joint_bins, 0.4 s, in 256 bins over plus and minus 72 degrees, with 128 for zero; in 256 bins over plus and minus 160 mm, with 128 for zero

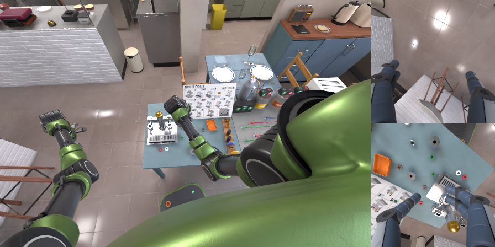R joints -11 8 100 -38 -100 -106, 521 -195 1050, 0 4 -100, -30 95 4, 48, tips 0 -33 146, 12 32 147, -12 32 147. L joints 18 36 57 -13 -103 -16, 687 443 1044, 45 16 -88, -89 4 -45, 126, tips 0 75 145, 12 -74 147, -12 -74 147. Torso joints 830. Base. Head -23 60. Camera 95 -25 1819, 46 -20 -87, -40 -92 0

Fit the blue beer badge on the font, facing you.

128 116 138 126 114 177 127 128 128 128 128 128 128 128 128 128 128 128 129 128 128 128 255 128 128 128 128 128 128 128 128 128 128 128 128 128 128 128
